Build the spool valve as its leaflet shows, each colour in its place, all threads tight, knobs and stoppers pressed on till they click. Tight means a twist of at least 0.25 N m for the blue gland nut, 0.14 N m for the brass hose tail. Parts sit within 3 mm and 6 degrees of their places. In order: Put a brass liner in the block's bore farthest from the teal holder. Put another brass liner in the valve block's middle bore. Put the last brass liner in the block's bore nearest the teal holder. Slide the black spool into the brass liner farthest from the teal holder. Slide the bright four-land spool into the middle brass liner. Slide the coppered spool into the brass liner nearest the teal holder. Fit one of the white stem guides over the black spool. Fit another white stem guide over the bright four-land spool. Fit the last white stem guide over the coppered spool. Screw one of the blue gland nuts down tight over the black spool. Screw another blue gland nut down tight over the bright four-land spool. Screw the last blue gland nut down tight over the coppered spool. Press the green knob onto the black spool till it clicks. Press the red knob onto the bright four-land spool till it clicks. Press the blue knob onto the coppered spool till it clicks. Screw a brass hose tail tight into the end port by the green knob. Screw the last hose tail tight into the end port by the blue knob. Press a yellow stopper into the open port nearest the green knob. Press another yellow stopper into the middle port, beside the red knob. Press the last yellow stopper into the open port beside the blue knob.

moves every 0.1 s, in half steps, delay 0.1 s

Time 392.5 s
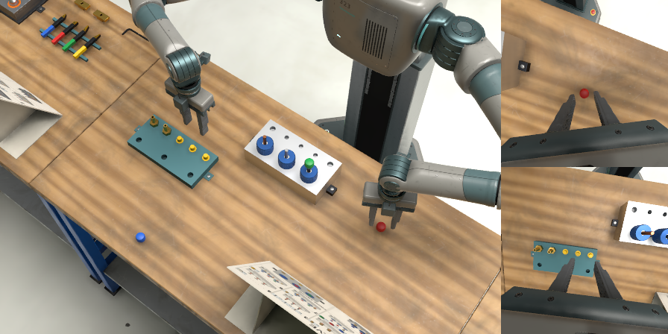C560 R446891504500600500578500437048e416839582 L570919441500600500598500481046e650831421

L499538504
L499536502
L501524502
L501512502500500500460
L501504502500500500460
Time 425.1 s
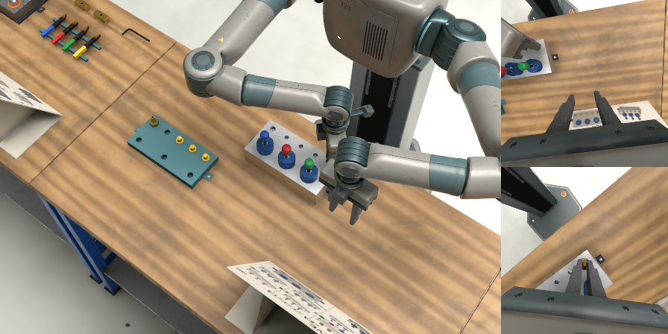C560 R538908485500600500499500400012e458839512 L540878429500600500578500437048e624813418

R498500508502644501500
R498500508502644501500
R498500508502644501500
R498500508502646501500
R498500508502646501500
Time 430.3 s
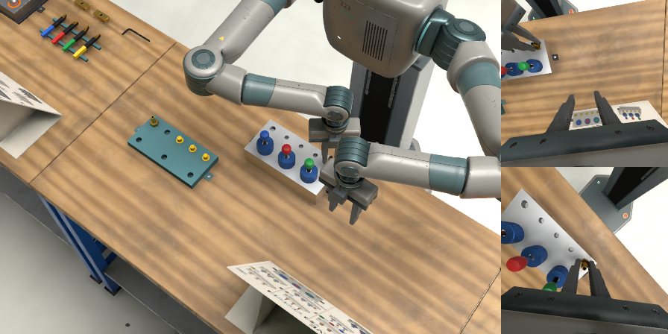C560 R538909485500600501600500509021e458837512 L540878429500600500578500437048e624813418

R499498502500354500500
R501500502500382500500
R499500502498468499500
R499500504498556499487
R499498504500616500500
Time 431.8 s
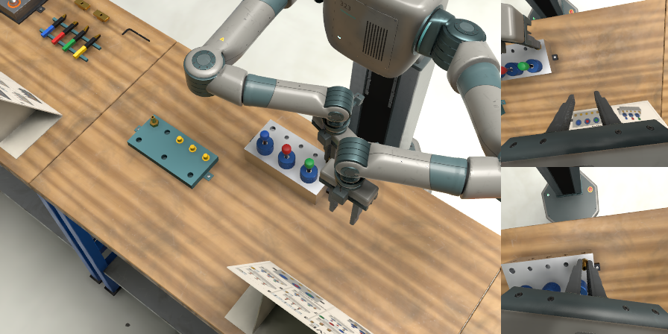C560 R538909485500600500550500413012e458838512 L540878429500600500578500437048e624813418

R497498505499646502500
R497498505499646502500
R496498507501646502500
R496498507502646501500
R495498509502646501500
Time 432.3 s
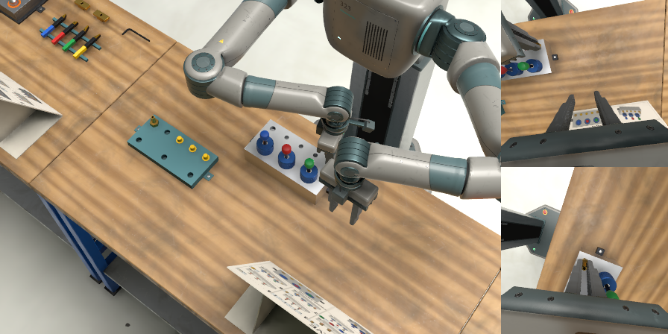C560 R538909484500600500448500414012e458841512 L540878429500600500578500437048e624813418

R497498510502646501500
R497498510502644501500
R497498510502644501500
R499498510502644501500e500504500
R499498510502646501500e500504500
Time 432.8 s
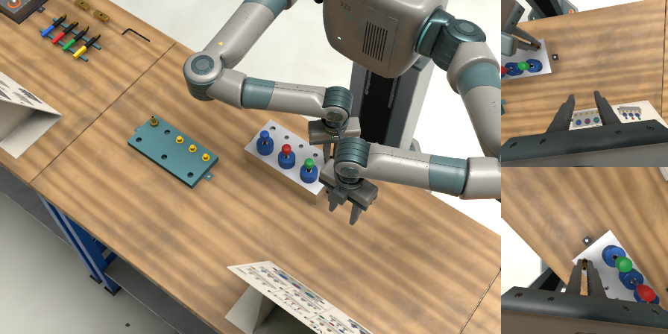C560 R538909484500600499400500504012e458843512 L540878429500600500578500437048e624813418

R499498510502646501500e504510499
R501498511502646501500e502518501
R502498509502644499500e499516502
R502498509502634499500
R502498509502560499500
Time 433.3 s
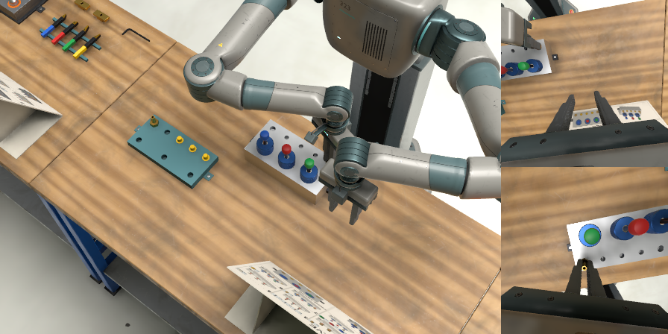C560 R538909484500600499455500590012e458845512 L540878429500600500578500437048e624813418

R502498507502468501514
R502498507502396501509
R502498507500364500500
R501498504501356498500
R499498502501356498500
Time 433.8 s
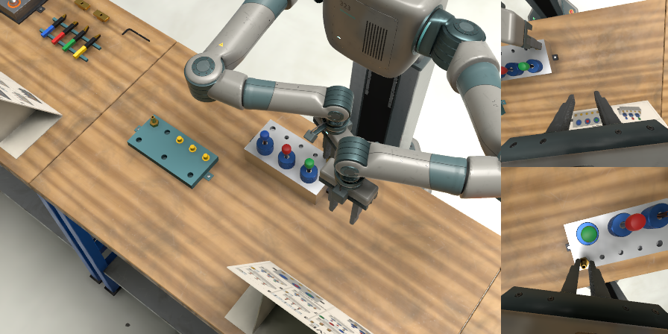C560 R538909485499600500442500581021e458844512 L540878429500600500578500437048e624813418

R499498502501356498500
R499498502500354500500
R499498504500354500500
R499498504500354500500
R499500504500354500500
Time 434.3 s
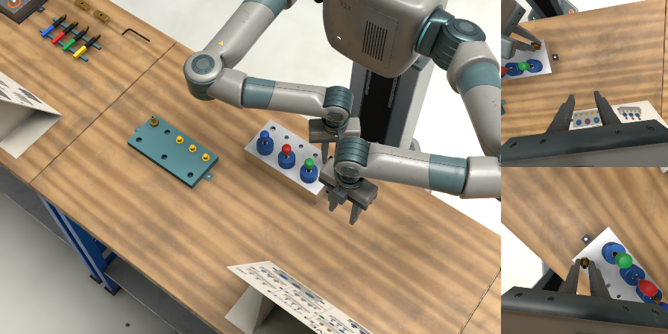C560 R538909485500600500401500488021e458842512 L540878429500600500578500437048e624813418

R499500502501354498500
R501498502501354498500e500486500
R501498502501356498500
R501498502500356500500
R499498504500356500500
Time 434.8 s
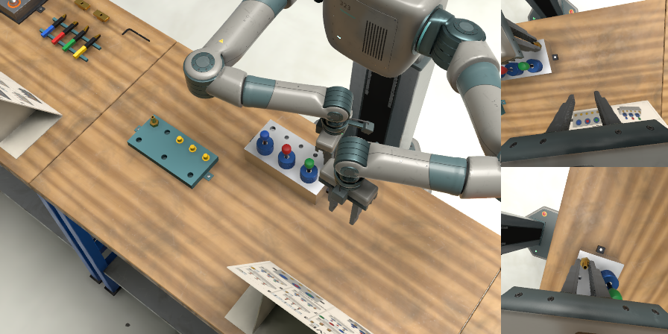C560 R538909485500600501462501407021e458840512 L540878429500600500578500437048e624813418

R499498502500354500500
R499498502501354498500
R499498502501354498500
R499498504501354498500
R499498504500354500500
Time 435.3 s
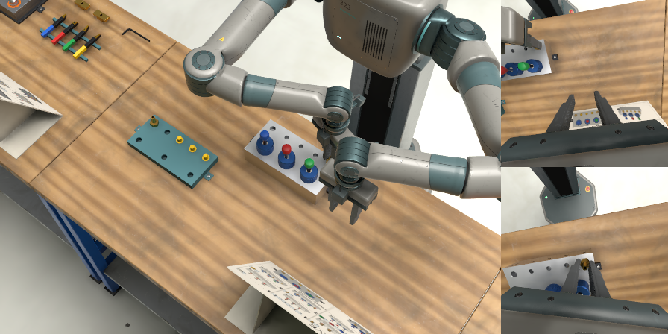C560 R538909485500600501563501422021e458838512 L540878429500600500578500437048e624813418

R499498504498356499500
R499498502498356499500
R499498502500356500500
R499498502500354500500
R501498502500354500500
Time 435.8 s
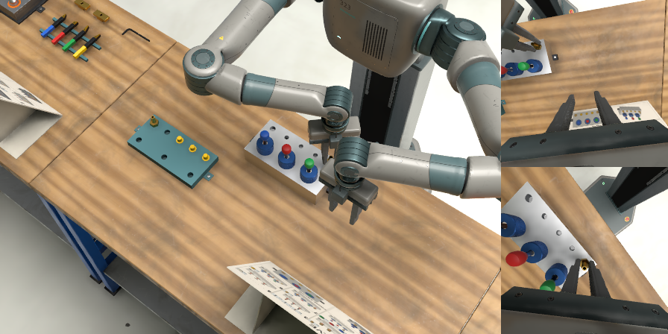C560 R538909485500600500598500517021e458837512 L540878429500600500578500437048e624813418

R501498504500354500500
R499498504500384500500
R499498504500430500500
hold
hold
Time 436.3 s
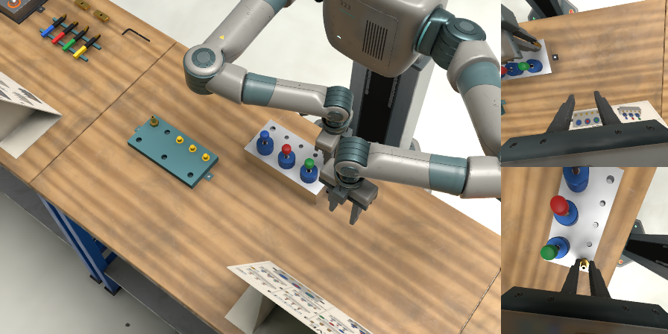C560 R538909485500600501546500589021e458836512 L540878429500600500578500437048e624813418

hold
hold
R501500502500548500487
R501500502500594500500e500500500
R501500504500630500500
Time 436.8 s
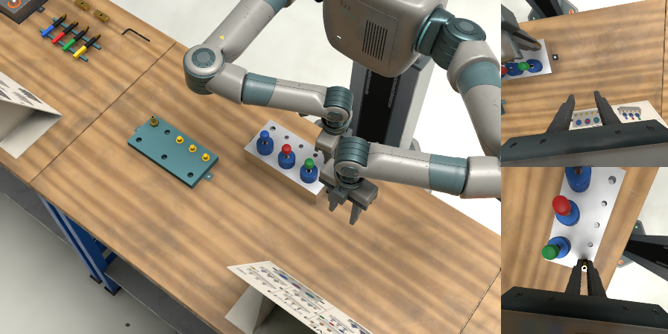C560 R538909485500600500555500584012e458836512 L540878429500600500578500437048e624813418

R501500504500642500500
R501500504500646500495
R501500504500646500500
R501500504500646500500
R499500504500646500500
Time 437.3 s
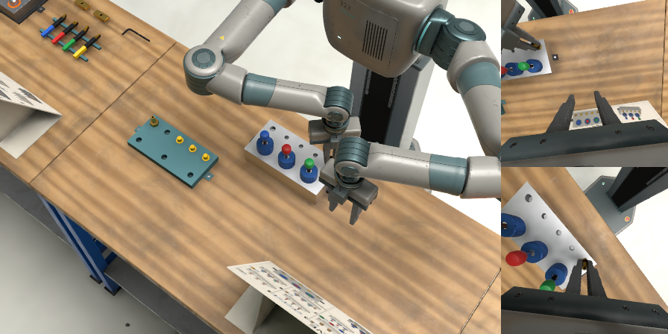C560 R538909485500600500600500496012e458837512 L540878429500600500578500437048e624813418

R499500504500646500500
R499500504500644500500
R499500504500644500500
R498500506500646500500
R498500506500646500500e495506503
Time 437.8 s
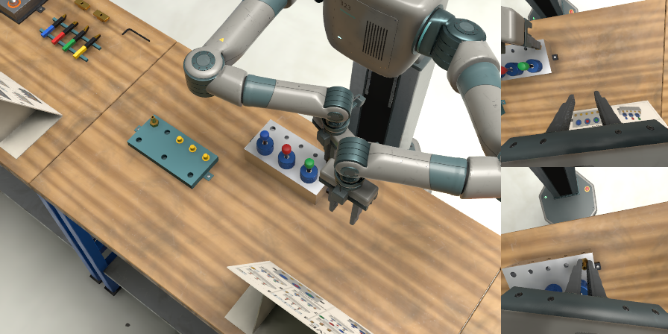C560 R538909485500600500545500411012e458839512 L540878429500600500578500437048e624813418

R497500505500646500500
R497500505502646501500
R498500508502646501500
R498500508501646502500
R498500508501646502500
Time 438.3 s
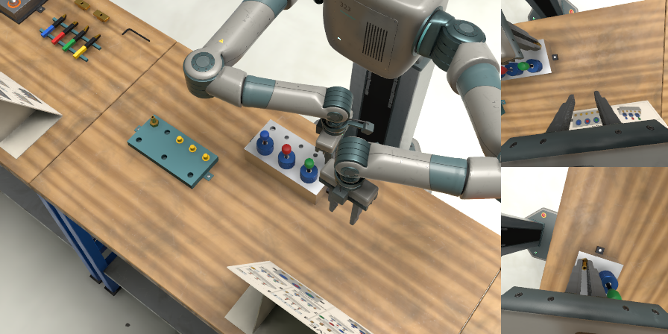C560 R538909484501600500443500418012e458840512 L540878429500600500578500437048e624814418

R498500508502644501500
R498500508502644501500
R498500508502646501500
R500500508502646501500
R500500508502646501500
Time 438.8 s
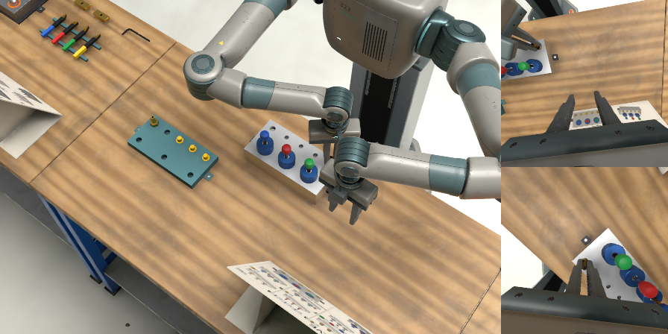C560 R538909484500600500401500510012e458842512 L540878429500600500578500437048e624814418

R500500508502644501500
R500500508502644501500
R500500508502646501500
R502500509500644500500
R502500509500578500500
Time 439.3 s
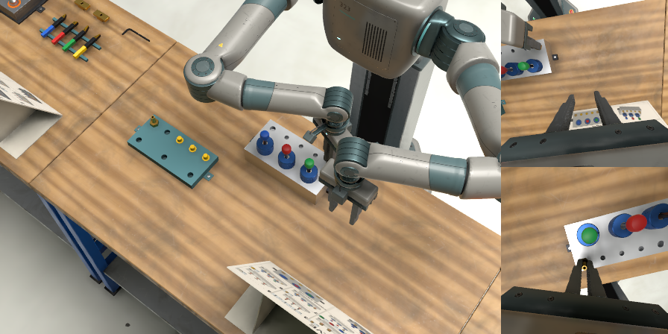C560 R538909485500600500461500592012e458845512 L540878429500600500578500437048e624814418

R502498507502486501515
R502498507502408499509
R502498507502370499500
R499498504501360498500
R498500501500358500500
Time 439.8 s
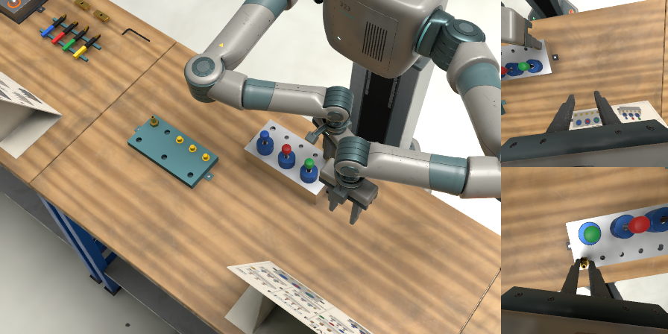C560 R538909485500600500437500578021e458845512 L540878429500600500578500437048e624814418

R498500501500358500500
R499498502500356500500e498484501
R501498504501356498500
R501498504501356498500
R499500504501358498500
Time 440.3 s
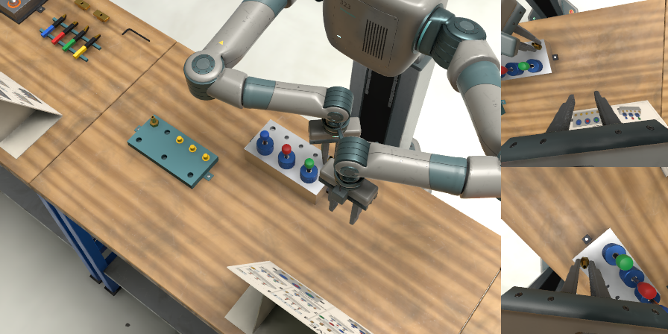C560 R538909485500600501401500485021e458842512 L540878429500600500578500437048e624813418

R499498502498358499500
R499498502498358499500
R499498502498356499500
R499498502500356500500
R499498504500356500500
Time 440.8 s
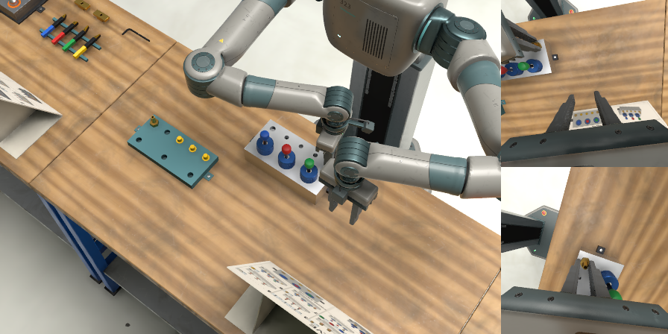C560 R538909485500600500464500407021e458840512 L540878429500600500578500437048e624813418

R499498504500358500500
R501498502501358498500
R501498502500356500500
R499498502500356500500
R499498504500360500500
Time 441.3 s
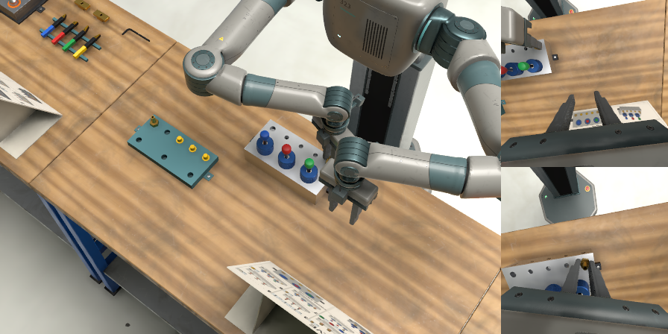C560 R538909485500600500563500423021e458838512 L540878429500600500578500437048e624813418

R499498504502424501500
R499498504500514500487
R501498502500592500500
R497498503499628502500
R497500503500642500500
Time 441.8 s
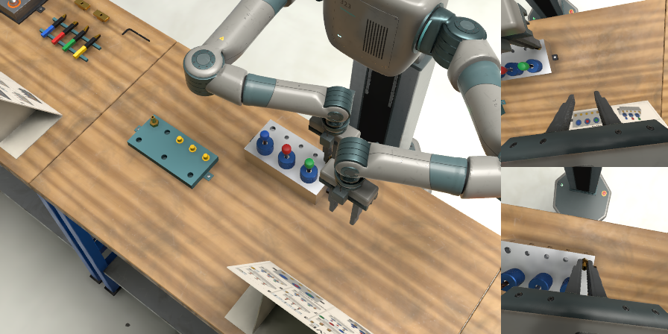C560 R538909485500600500573500432012e458838512 L540878429500600500578500437048e624813418

R497500503500644500495
R497500505500644500500
R497500505502644501500e500504500
R497500505502644501500
R496500507501644502500
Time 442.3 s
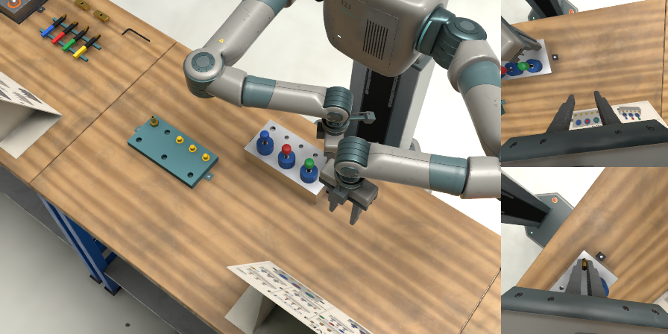C560 R538909485501600500478500402012e458840512 L540878429500600500578500437048e624813418

R496500507501644502500
R496500507501644502500
R497500510502644501500
R497500510502644501500
R497498510502644501500
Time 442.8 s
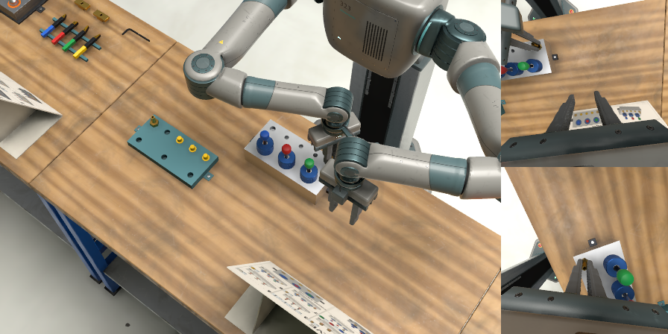C560 R538909484500600499405500470012e458841512 L540878429500600500578500437048e624813418

R499498510502644501500
R499498510502644501500
R499498510502644501500
R501498511502644501500
R502498509502644501500
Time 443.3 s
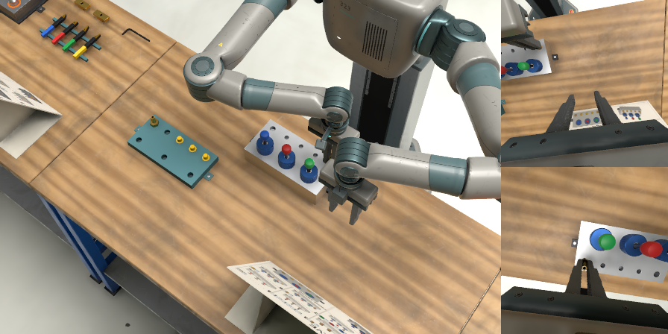C560 R538909484500600499427500568012e458844512 L540878429500600500578500437048e624813418

R502498509502642499500
R502498509502578499500
R502498507502486499514
R502498507502410501509
R501498504500372500500
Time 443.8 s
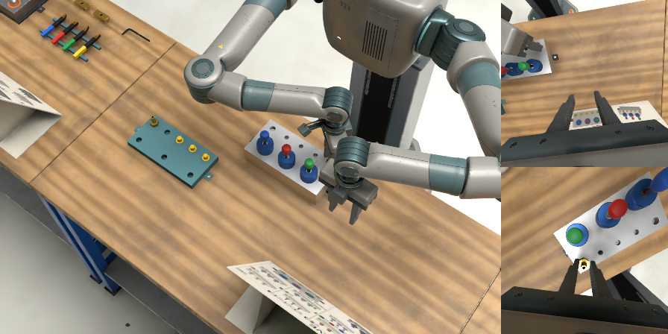C560 R538910485500600500472500596024e458847512 L540878429500600500578500437048e624813418

R499500502500362500500
R499500502501358498500
R499498502501358498500
R499498504501358498500e500484500
R499498504500358500500
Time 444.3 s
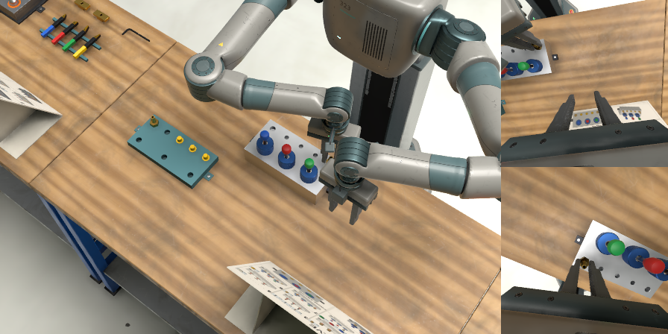C560 R538910485500600501404500527021e458844512 L540878429500600500578500437048e624813418

R499498504498358499500
R501498502498390499500
R501498502501436498500
R501498502500474500500
hold
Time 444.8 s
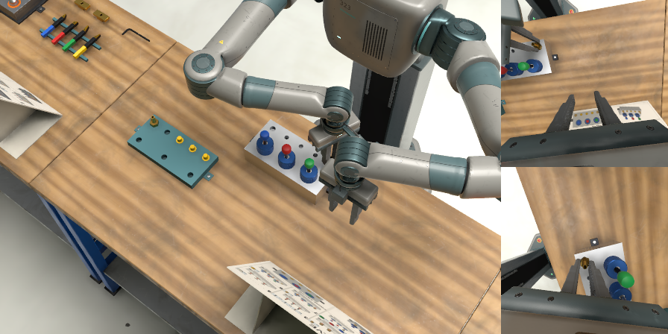C560 R538910485500600500413500451021e458842512 L540878429500600500578500437048e624813418

hold
hold
R499498504500544500487
R499498504500588500500
R501500504500620500500
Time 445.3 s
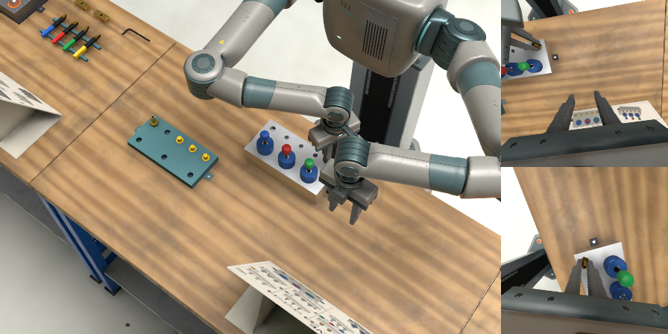C560 R538910485500600500408500460013e458841512 L540878429500600500578500437048e624813418

R501500504500630500500
R499500504500632500500
R499498504500634500500
R499498504500634500500
R498498501499628502500e498506501
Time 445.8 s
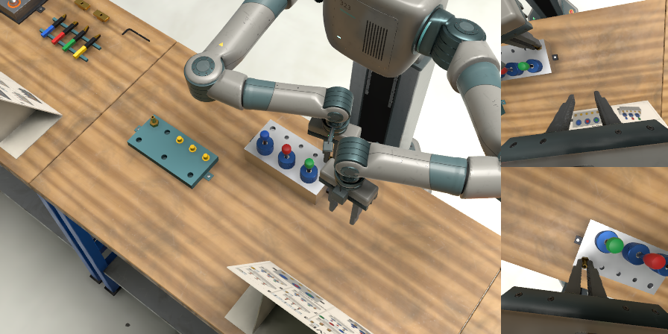C560 R538910485500600501414500551012e458844512 L540878429500600500578500437048e624813418

R497500503499590502500
R497500503499550502500
hold
hold
hold
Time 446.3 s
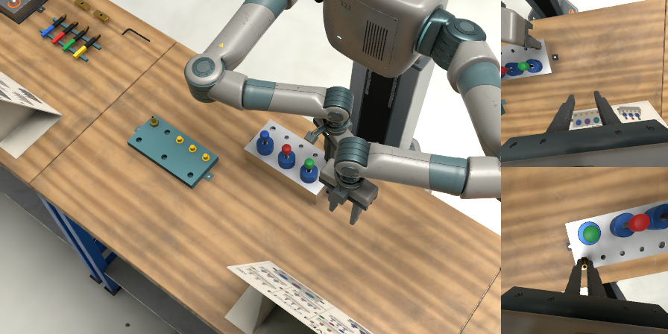C560 R538910485500600500449500586012e458845512 L540878429500600500578500437048e624813418

hold
R497498505500528500500
R497498505500554500500
R497498505502552501500
hold
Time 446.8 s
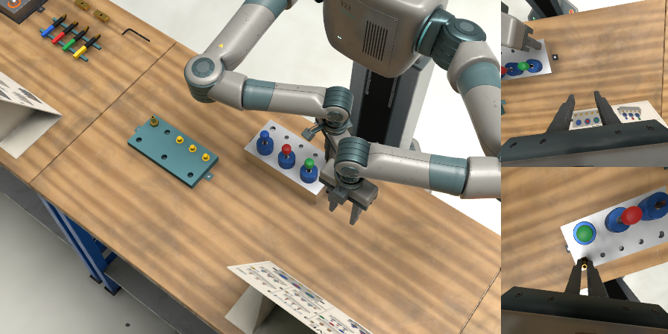C560 R538910485501600500466501594013e458846512 L540878429500600500578500437048e624813418

hold
hold
hold
R497498505499500502514
R497494505499500502511
R497476505
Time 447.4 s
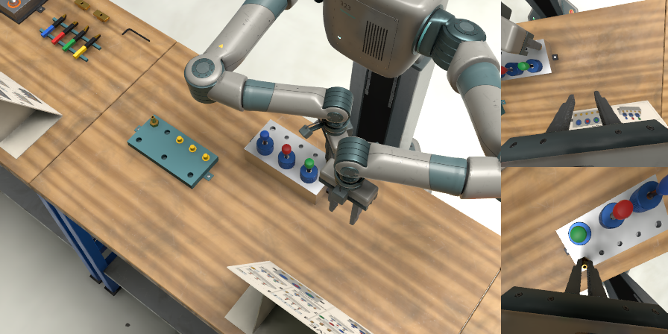C560 R538910485500600500474500596013e458846512 L540878429500600500578500437048e624813418

R497458503
R495448505500498500500
R486448513500496500500
R463450529500486500500
R435454549500472500500
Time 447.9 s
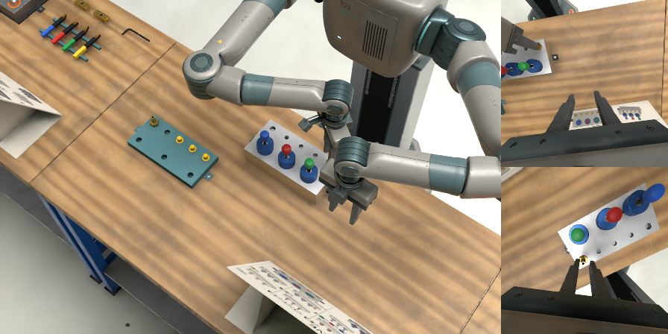C560 R537902486500600500473500596024e457841512 L540878429500600500578500437048e624813418

R406454564501444498500
R387456575502418499505
R376460579502400501500
R372466578502392501500
R369476571502390501500
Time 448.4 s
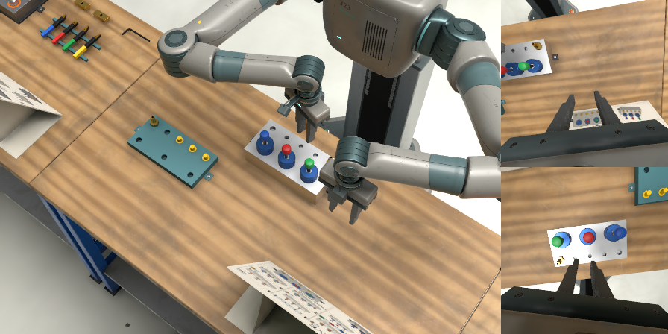C560 R518893498501600500436500576029e440836528 L540878429500600500578500437048e624813418

R369482564502394501500
R370494554502396501500
R370502546502400501500
R372512536500400500504
R372518530500402500500e460524628
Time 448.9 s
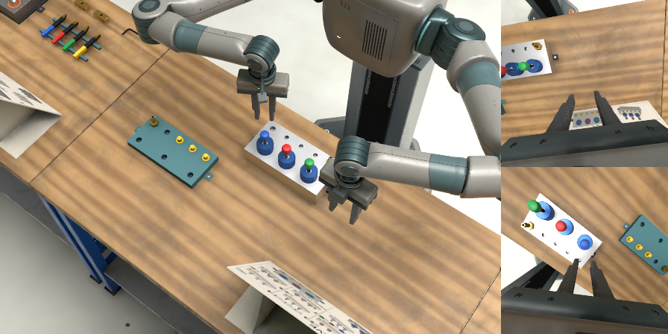C560 R491890511501600501400500509029e422838558 L540878429500600500578500437048e624813418

R375522527499402502500e467520622
R375524525499404502500e476516614
R377526525499404502500e481516609
R379526526499404502500e487514602
R379526528499402502500
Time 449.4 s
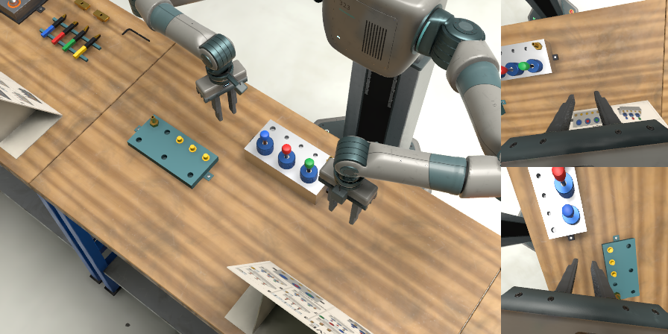C560 R464895516500600501419501442033e416843584 L540878429500600500578500437048e624814418

R378526530499402502500
R378528530500402500500
R380528530500402500500
R378528532500404500500
R377528533499404502500
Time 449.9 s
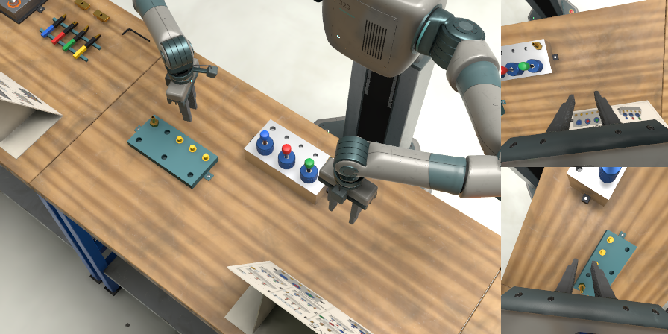C560 R438901522501600501476501403033e415845603 L540878429500600500578500437048e624813418

R382530533498418501500
R390532531498438501500
R417532525499462502500
R448530517
R475522508
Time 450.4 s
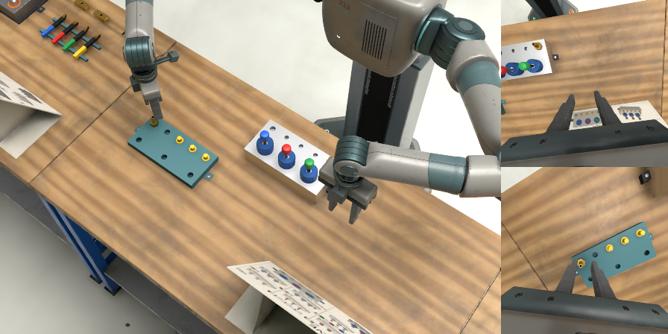C560 R414908529501600500530500405033e416846614 L540878429500600500578500437048e624813418

R491514502
hold
R502500501
hold
hold
hold
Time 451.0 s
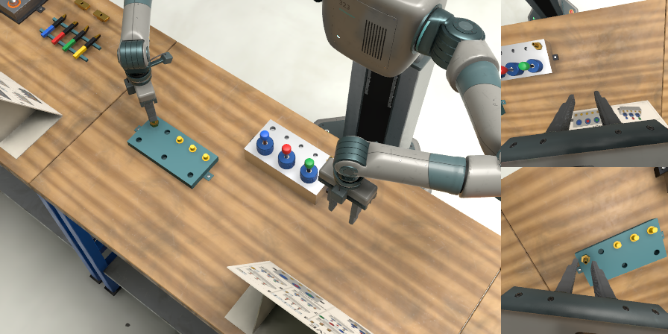C560 R410911530500600500533500405033e417847615 L540878429500600500578500437048e624813418

hold
R504496499
hold
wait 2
R504500501
R504514499
